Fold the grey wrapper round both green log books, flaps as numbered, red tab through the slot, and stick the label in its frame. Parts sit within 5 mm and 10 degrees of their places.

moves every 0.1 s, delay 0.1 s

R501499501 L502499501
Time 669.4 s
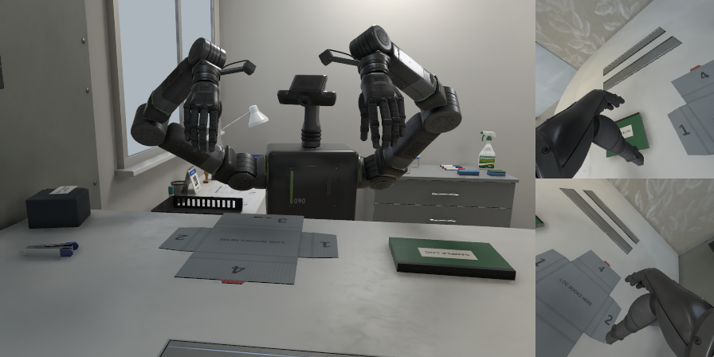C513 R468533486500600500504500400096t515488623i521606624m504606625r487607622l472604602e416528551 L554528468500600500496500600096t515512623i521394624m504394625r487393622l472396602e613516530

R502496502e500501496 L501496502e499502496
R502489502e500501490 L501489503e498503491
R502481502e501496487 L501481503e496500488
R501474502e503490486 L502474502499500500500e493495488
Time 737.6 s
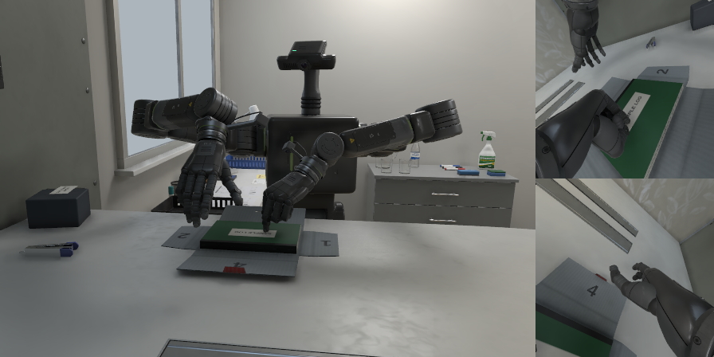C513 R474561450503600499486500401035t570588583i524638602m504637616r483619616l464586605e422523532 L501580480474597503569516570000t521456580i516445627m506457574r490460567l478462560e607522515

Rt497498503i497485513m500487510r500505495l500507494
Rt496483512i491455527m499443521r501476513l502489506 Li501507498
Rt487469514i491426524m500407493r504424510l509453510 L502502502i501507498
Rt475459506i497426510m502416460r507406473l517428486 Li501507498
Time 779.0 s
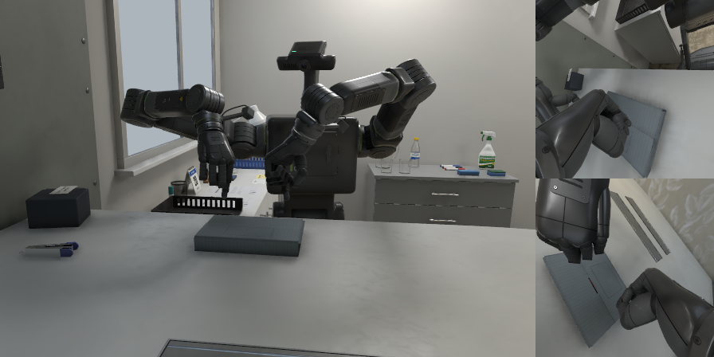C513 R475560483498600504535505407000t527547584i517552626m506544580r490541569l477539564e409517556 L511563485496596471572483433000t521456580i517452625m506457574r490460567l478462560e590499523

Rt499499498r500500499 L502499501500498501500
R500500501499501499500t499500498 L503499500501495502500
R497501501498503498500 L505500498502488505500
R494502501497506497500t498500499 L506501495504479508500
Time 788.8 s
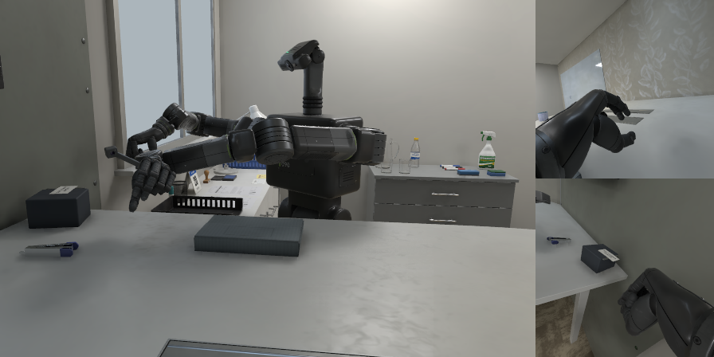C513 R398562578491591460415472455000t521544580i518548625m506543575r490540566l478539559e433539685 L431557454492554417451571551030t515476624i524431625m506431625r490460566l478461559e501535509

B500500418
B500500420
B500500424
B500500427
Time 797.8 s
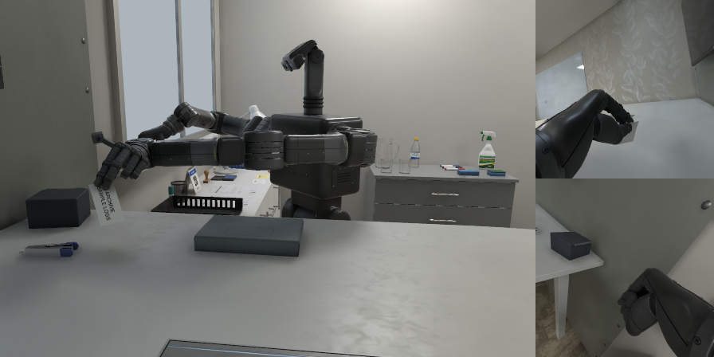C513 R397562595486591462410472466000t521544580i518548625m506543575r490540566l478539559e448539700 L423549447482554418457571556000t515460623i523451625m506450625r490458556l478458551e498539498

B500500563
B500500554
B500500545
B500500532
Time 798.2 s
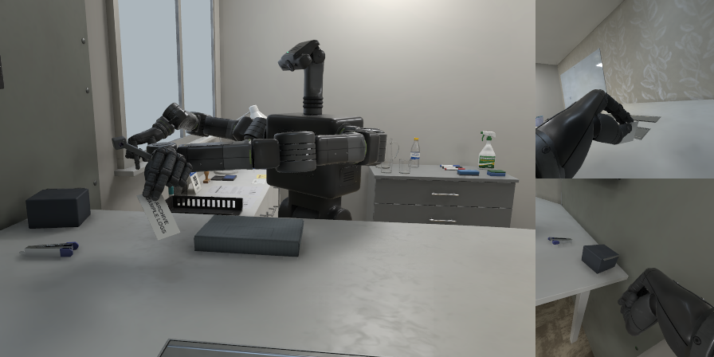C513 R399562570493591460418472450000t521544580i518548625m506543575r490540566l478539559e429539682 L451549430497554416448571548000t515460623i523451625m506450625r490458556l478458551e517539492

B500500520
B500500509
L502499501500499500500
hold
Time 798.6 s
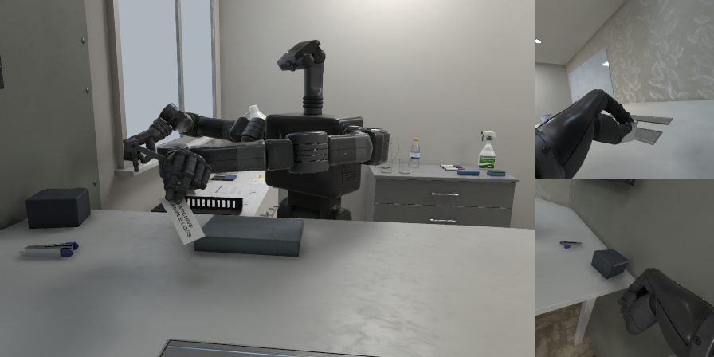C513 R400562563495591460421472446000t521544580i518548625m506543575r490540566l478539559e424539674 L459549426501554416446571545000t515460623i523451625m506450625r490458556l478458551e523538491

L502499500
hold
hold
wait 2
R505498495500498500500 L504499502500504500500
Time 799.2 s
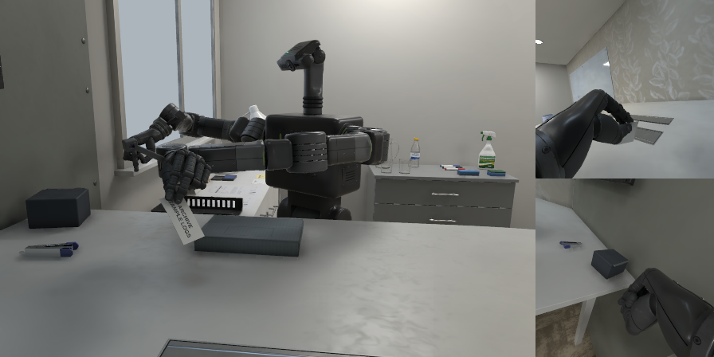C513 R400562563495591460420472446000t521544580i518548625m506543575r490540566l478539559e424539674 L459549426502554416445571545000t515460623i523451625m506450625r490458556l478458551e523539492

R508496488500495500500 L506499505500508500500
R515494476501491500500 L512498508500515501500t505465481r500499500
R521492467501487499500 L516499512500521501500
R525491459501484499500 L519499514501526501500
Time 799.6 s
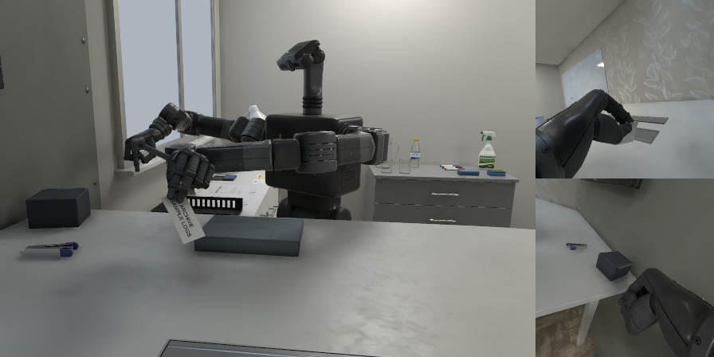C513 R403562559497591460424472442000t521544580i518548625m506543575r490540566l478539559e422536671 L460549428493554416450571550000t515460623i523451625m506450625r490458556l478458551e530538486

R527491454501483499500 L520499517501530501500e565493473
R528491451501482499500e488468459 L520498518501532501500
R529490450501481499500e490469455 L521499519501533501500
R529489450501480499500e492472453 L520498518501533502500
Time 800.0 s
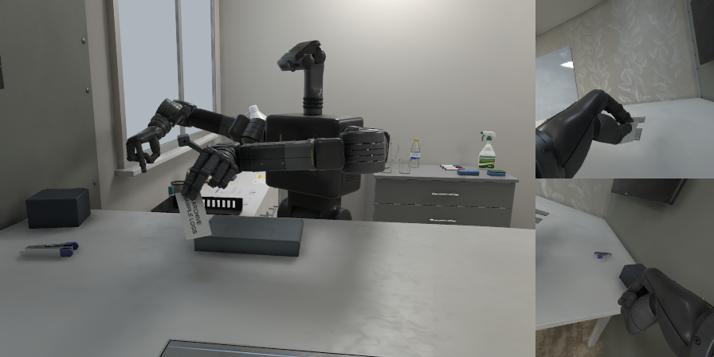C513 R413559542508592462438475426000t521544580i518548625m506543575r490540566l478539559e417525658 L466549434462555425471570566000t514460623i523451625m506450625r490457556l478458551e555536475

R530490450501480498500e494477451 L520499517501533502500
R530490450501481498500 L520499517500533501500
R529490450500481499500 L519500516500533501500
R529490450500481499500 L518499517500533501500
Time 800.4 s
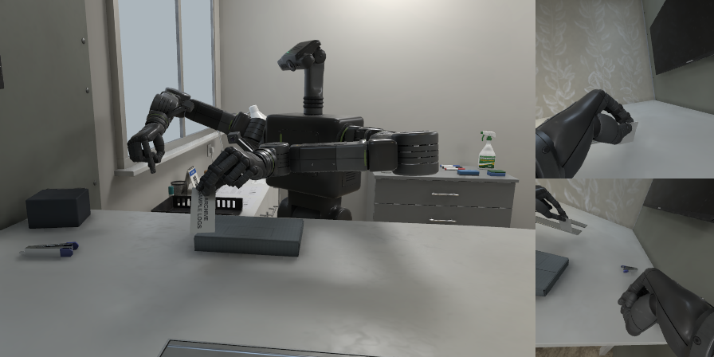C513 R424555523519593468459477411000t521544580i518548625m506543575r490540566l478539559e414515639 L472549442434554449500569572000t514460623i523451625m506450625r490457556l478458551e582536473

R528491451501481499500 L518499516501533501500
R529490451501481498500e503505442 L517499516501533501500
R529491451501481498500e506509440 L517499516501534502500
R529490450500481499500e510513438 L516499516500533502500
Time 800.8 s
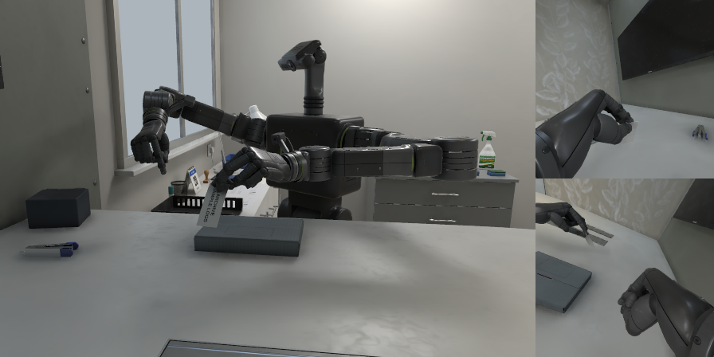C513 R436552503528593475483480404000t521544580i518548625m506543575r490540566l478539559e414515617 L478549449418554482530569566000t514460623i523451625m506450625r490457556l478458551e603539478

R528490450500481499500e516514435 L516499515500533501500
R529494453500482499500e521515437 L515500515500533500500
R530499458500484499500e524515443 L515499515501533501500
R532508467500487499500e523514454 L513499516501532501500
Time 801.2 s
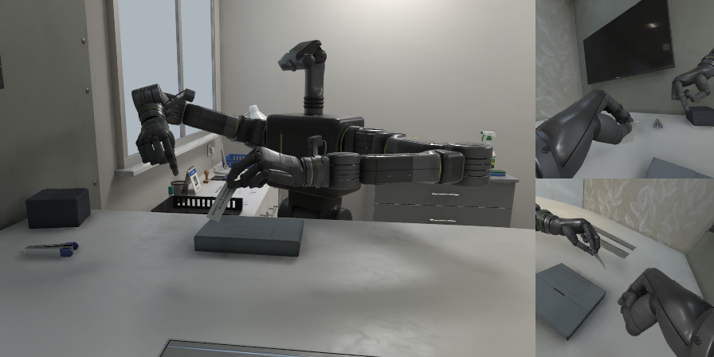C513 R447549484535592485507481402000t521544580i518548625m506543575r490540566l478539559e420520592 L484549456417553519554569548000t514460623i523451625m506450625r490457556l478458551e611543481

R533518476500491499500 L512499516501530501500
R534529486500495500500 L510500516500527501500
R534535493 L509501515500524501500
R529532498 L508509515500524501500
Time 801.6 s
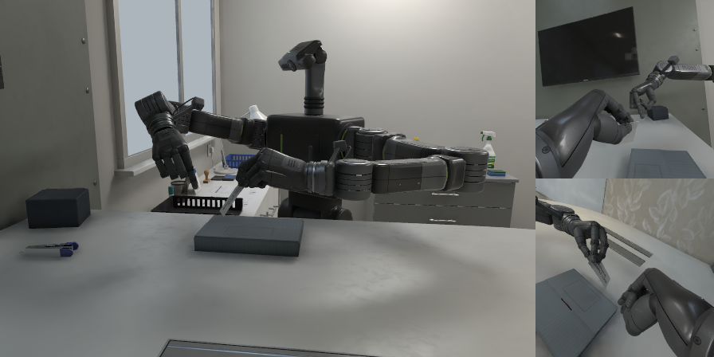C513 R461555473538592491521482404000t521544580i518548625m506543575r490540566l478539559e428526578 L489549463430551550568569524000t514460623i523451625m506450625r490457556l478458551e607545479

R520522500 L509519515500525501500
R510511501 L507524512501521501500
R504504501 L504522507500512500500
L501514504
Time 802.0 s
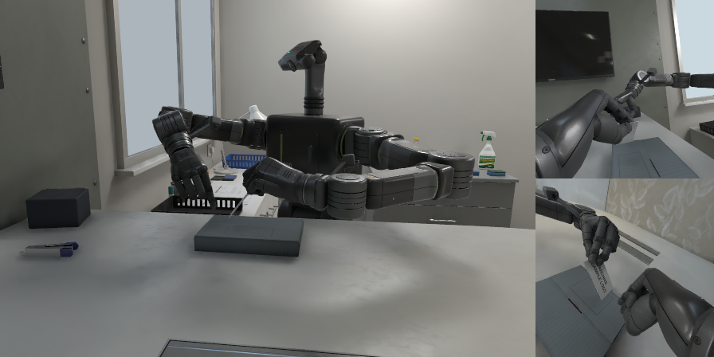C513 R469565472537592490521481404000t521544580i518548625m506543575r490540566l478539559e428529576 L493555468448550569571571503000t514460623i523451625m506450625r490457556l478458551e598548476

hold
L500500503500500500500
Li495518491m498518488
hold
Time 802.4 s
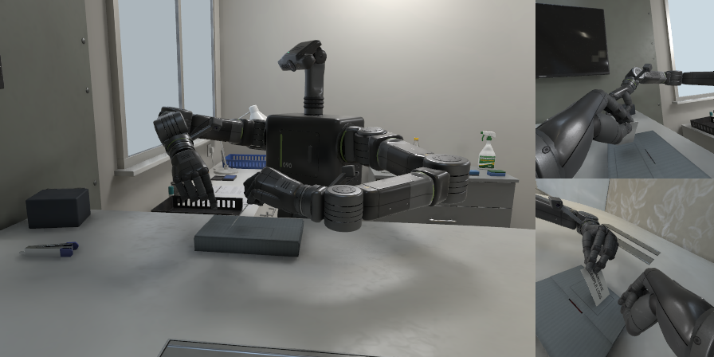C513 R470565472537592490521481404000t521544580i518548625m506543575r490540566l478539559e428529576 L494559469450550571571570500000t514460623i523451625m506450625r490457556l478458551e597550476

hold
hold
R499499502 L499499502
R498499503
L499498502
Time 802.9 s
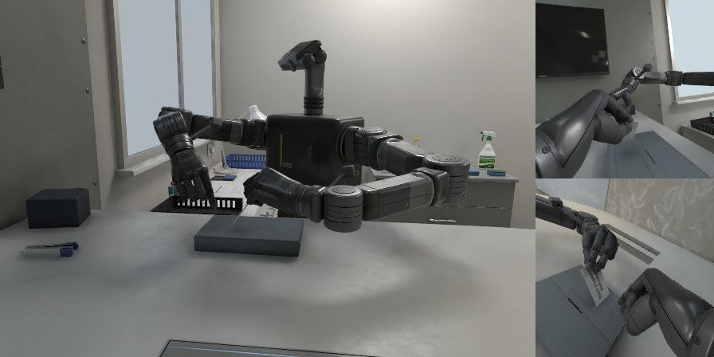C513 R469565472537592490521481404000t521544580i518548625m506543575r490540566l478539559e428529576 L493559469450550571571570500000t515460623i523451625m506450625r490457556l478458551e597550476

L499498502
hold
hold
R501499501 L499500501
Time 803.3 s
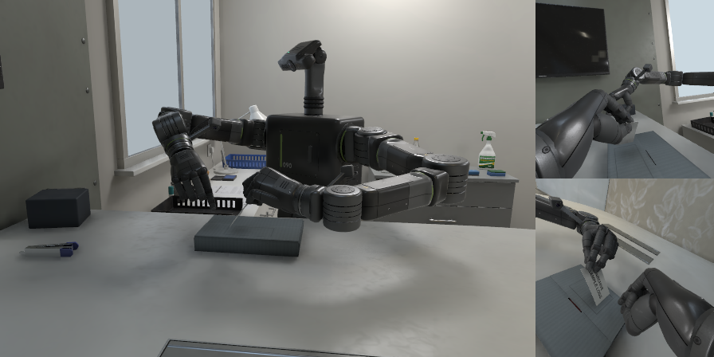C513 R469566472537592490521481404000t521544580i518548625m506543575r490540566l478539559e428529576 L493559469450550571571570500000t515460623i523451625m506450625r490457556l478458551e596550476

R502500501e502498498 L499502501500501500500
R506502501e503496497 L498507500501502500500
R510503500500501500500 L498511499502503500500
R515506499 L503514499
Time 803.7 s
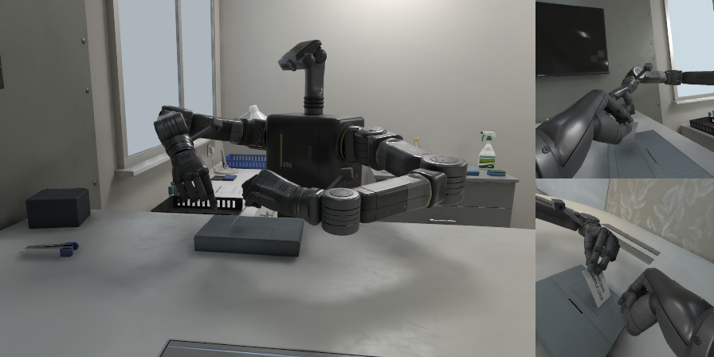C513 R470566472537592490521481404000t521544580i518548625m506543575r490540566l478539559e428528576 L493561469451549572571570500000t515460623i523451625m506450625r490457556l478458551e595550475

R519507498 L510515499
R522509498500501500500 L513517499
R522508499 L511519500
R518506499 L507516501
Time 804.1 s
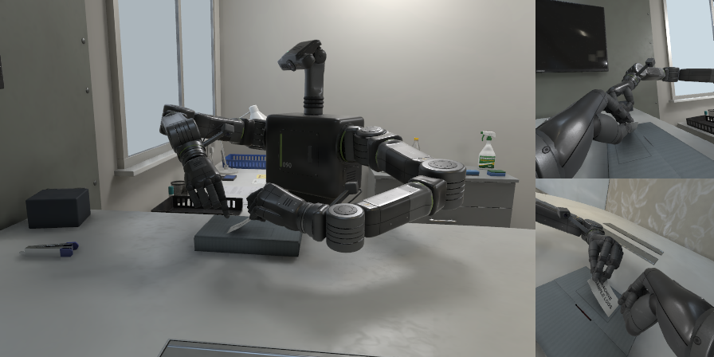C513 R478570471537592490519482404000t521544580i518548625m506543575r490540566l478539559e430528574 L496568468452548573571571500000t515460623i523451625m506450625r490457556l478458551e595553476

R513505500 L503514502
R507503500 L501508501
R504501501 L500505502
hold
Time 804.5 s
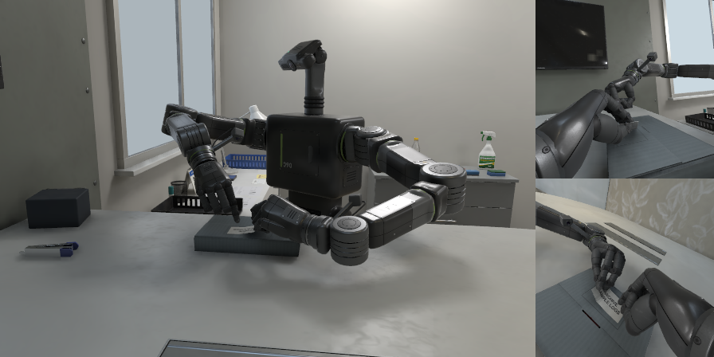C513 R482572470537592490519482404000t521544580i518548625m506543575r490540566l478539559e432527572 L497573467452548573571571500000t515459623i523451625m506450625r490457556l478458551e596555476

hold
hold
R501504502
R503510501
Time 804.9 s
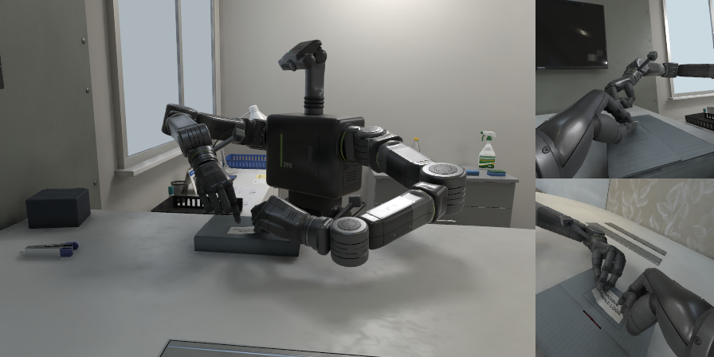C513 R483572470537592490519482404000t521544580i518548625m506543575r490540566l478539559e432527572 L498573468452548573571570500000t515459623i523451625m506450625r490457556l478458551e596555476

R504514501
R503513501
R501510502
R500508502
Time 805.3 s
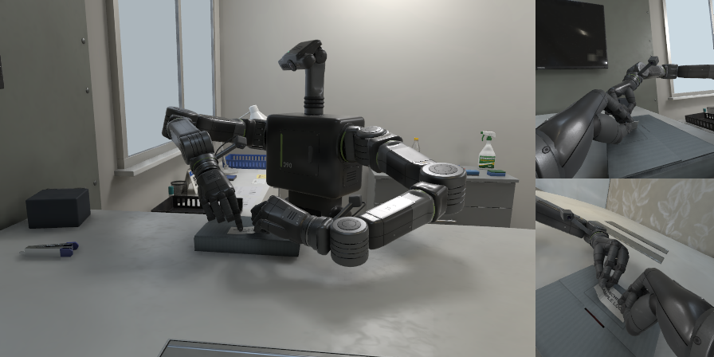C513 R484576470538592489519481404000t521544580i518547624m506543575r490540566l478539559e433530571 L498573468452549573571570500000t515459623i523451625m506450625r490457556l478458551e596555476

R500508502
Ri499501500
hold
hold
hold
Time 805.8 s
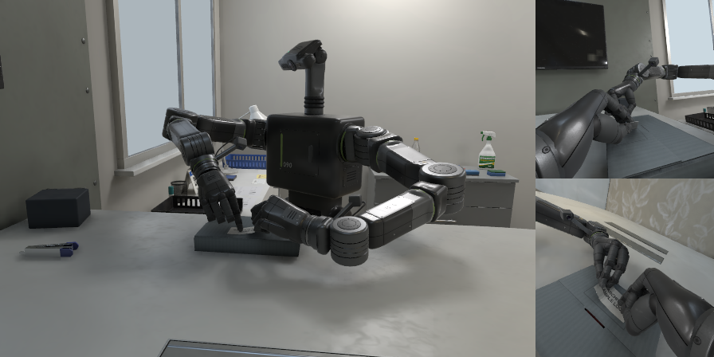C513 R484577469538592489519480404000t521544580i517546624m506543575r490540566l478539559e433530571 L498573468452549573571570499000t515459623i523451625m506450625r490457556l478458551e595555476

Lt502481492i498509496m499510495
Ri499502501 L500499501t499500500i500501500m500501500
Lt500501500i500499500m500499500
Ri499503501 Lt500501500i500498500m500498500
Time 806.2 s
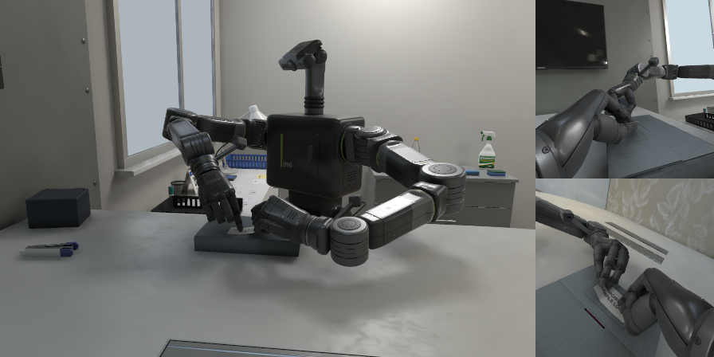C513 R484576469538592489519480404000t521544580i517546624m506543575r490540566l478539559e433530571 L498573468452549573571570500000t515460624i524450626m507450625r490457556l478458551e595555476

Ri499504501 Lt500501499i501494501m500498499
Lt500501500i500494501m500497500
Lt501508500i500490499m500491500r500502503l501502502
Ri499505501 Lt501510500i500489500m500491500r500503504l500501503
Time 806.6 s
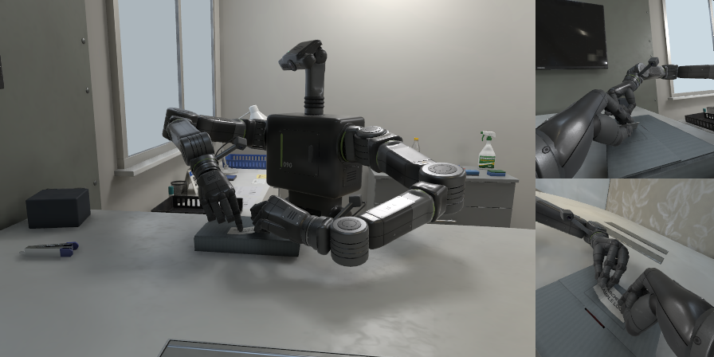C513 R484577469538592489519480404000t521544580i517547624m506543575r490540566l478539559e433530571 L498573468452549573571570499000t514463624i523449626m506447625r490457556l478458551e595555476

Lt501509500i501488500m500493500r500502506l501502505
Lt501506501i500495500m500497501l500501504
Lt502504501r500501503l500500502
L501498501r500500502l500500502
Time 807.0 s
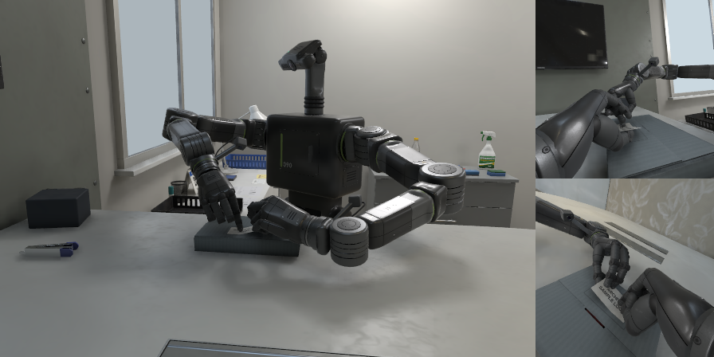C513 R484577469538592489519480404000t521544580i517546624m506543575r490540566l478539559e433530571 L497573468452549573571570500020t514472624i524437626m506438625r490460562l478460556e595555476

Lt502501500r500500502
Ri498506502 L501498501r500500502
L503496501t503500500r500500502l501500501
L506494500t500497500l501500501
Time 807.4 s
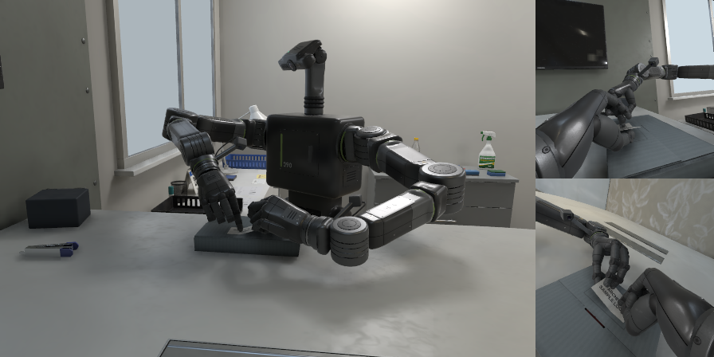C513 R484576469538592489519480404000t521544580i517547624m506543575r490540566l478539559e433530571 L498573468452549573571570499021t515474624i523438625m507438626r490460565l478460558e596555476

R500505502 L509493500t499495500
R500500502e502496499 L512492499l500500501
R504495501i499505501e504492498 L519486498
R512491500e507489496 L530476497
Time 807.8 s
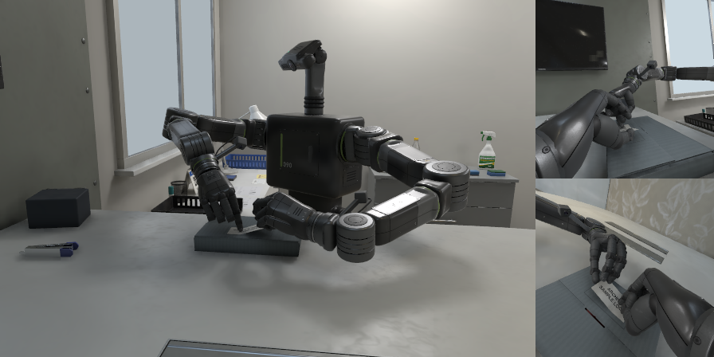C513 R484576470538592489519481404000t521544580i517548625m506543575r490540566l478539559e433530571 L501571467452549573571570500017t515470624i523438625m507438626r490460566l479461559e598554477

R522489499i500501500e511487493 L540467496
R530490499i500499500 L545463497
R530496499i500501500 L542464497
R521504499i500501500 L535470497
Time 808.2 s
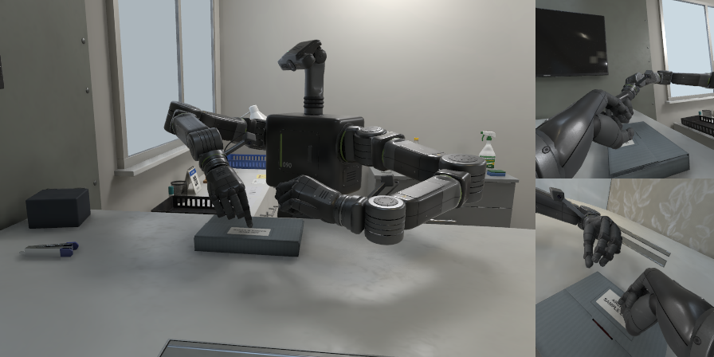C513 R491574469537592490519482404000t521544580i517548624m506543575r490540566l478539559e436525569 L514560465452549573571571500016t515469624i523438625m507438626r490460566l478461560e609549480

R510510500 L522480498
R503511501i500498500 L510490500
R500509501i500497499
R499507502i500498500
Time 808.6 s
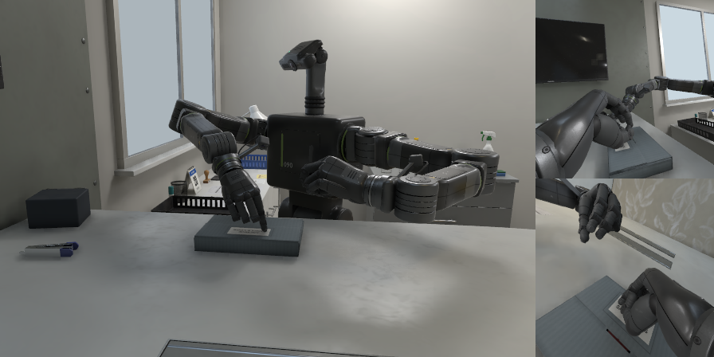C513 R497576468537592490519482404000t521544580i517548624m506543575r490540566l478539559e439525566 L525552464452549573571570500016t515469624i523438625m507438626r490460566l478461560e615547483

R499508502i500499500
Ri500501500 L500499501
Ri500502501
hold
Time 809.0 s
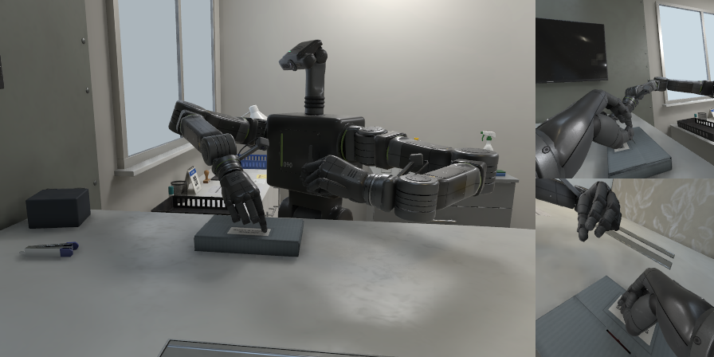C513 R497576468538592489519480404000t521544580i518546624m506543575r490540566l478539559e439526566 L525552464452549573571571499016t515469624i523438625m507438626r490460566l478461560e615547483

R499508503
Ri499503501
Ri499502501
Ri499502501 Lt500503500i500497500m500497500
R499505502i499503501 Lt500509500i500491500m500491500
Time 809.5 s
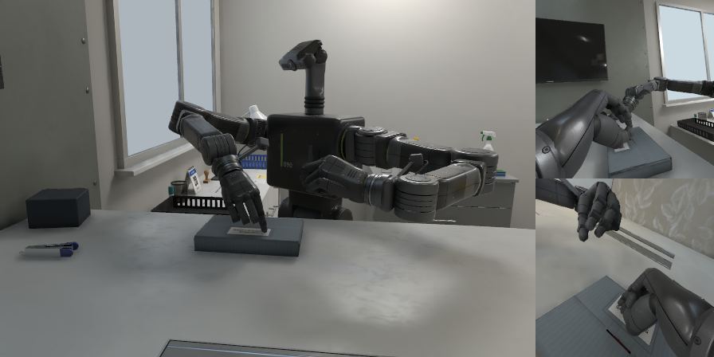C513 R497576468538592489519480404000t521544580i517547624m506543575r490540566l478539559e439526566 L525552464452549573571571499016t515469624i523438625m507438626r490460566l478461560e615547483

R498500502 L499498501t500514500i500486500m500486500
R497491502 L499497503t500516500i500483500m500484500
R494480502 L500496505t500517500i500483500m500483500
R482469504e494490509 L501495508t500518500i500483500m500483500
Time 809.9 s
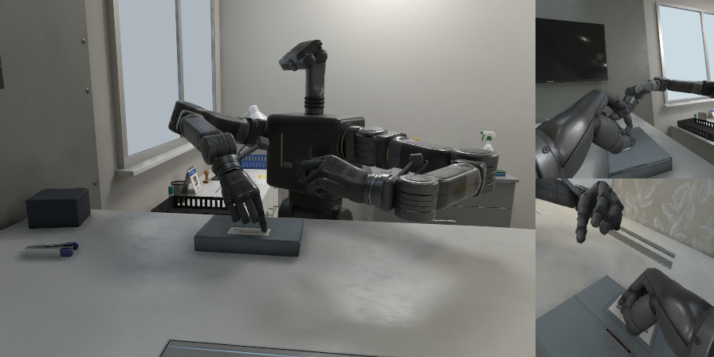C513 R497576468537592490519482404000t521544580i517549625m506543575r490540566l478539559e439525566 L525552464452548573571570500044t515482624i523424625m507424626r490460566l478461560e615547483

R469467507i500499500e489493512 L502493510t500518500i500484500m500483500
R457466509e484498516 L501492511t500518499i500483499m500483499
R452467509e484501516 L500492510t500513498i500487498m500487499
R450468509e486500516 L500494507
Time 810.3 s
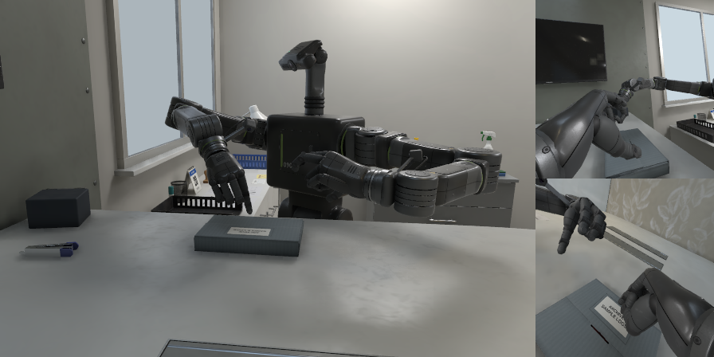C513 R487564469537592490519481404000t521544580i517548625m506543575r490540566l478539559e435523571 L525550467452549573571570500090t515506624i523401626m507401626r490460566l478461560e617546484

R454471508e490501511 L501496505
R466477506e494500508 L501497504
R479485505e498498503
R491493503
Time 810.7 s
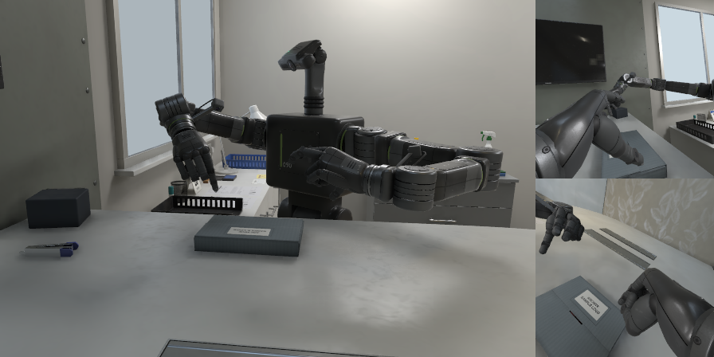C513 R469553472538592490519481404000t521544580i517548625m506543575r490540566l478539559e430523576 L525548469452549573571570500096t515512623i523394624m507394625r490460566l478461560e618546485

R496496502
hold
hold
hold
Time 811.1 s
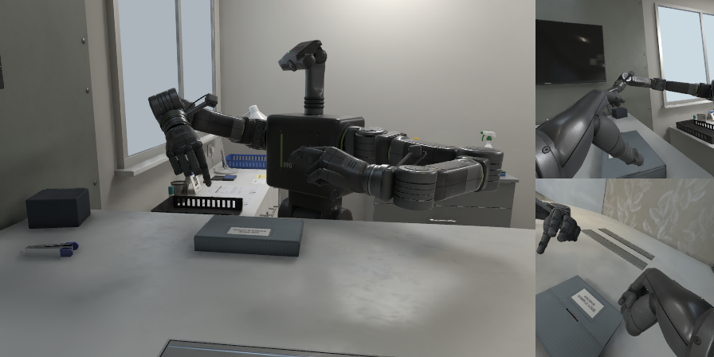C513 R467552472537592490519482404000t521544580i517548625m506543575r490540566l478539559e430522577 L525548469452548573571570500096t515512623i523394624m507394625r490460566l478461560e618546485

hold
hold
hold
hold
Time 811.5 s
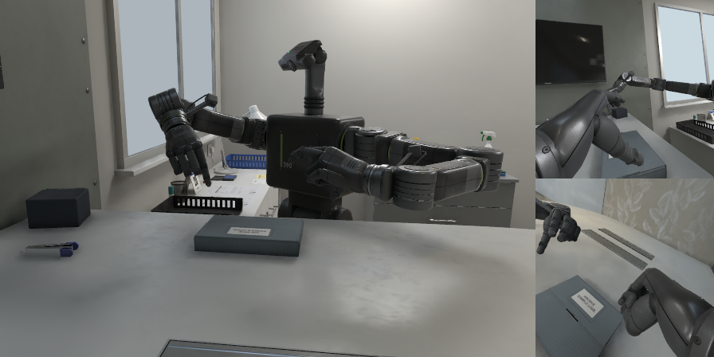C513 R467552472537592490519482404000t521544580i517548625m506543575r490540566l478539559e430522577 L525548469452549573571570500096t515512623i523394624m507394625r490460566l478461560e618546485

hold
hold
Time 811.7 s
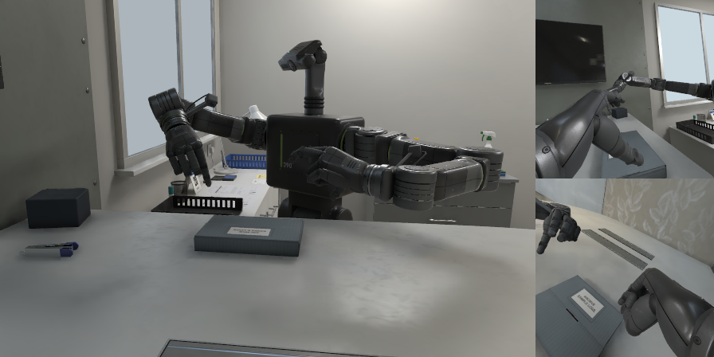C513 R467552472537592490519482404000t521544580i517548625m506543575r490540566l478539559e430522577 L525548469452548573571570500096t515512623i523394624m507394625r490460566l478461560e618546485

hold
hold
hold
R500499502
done
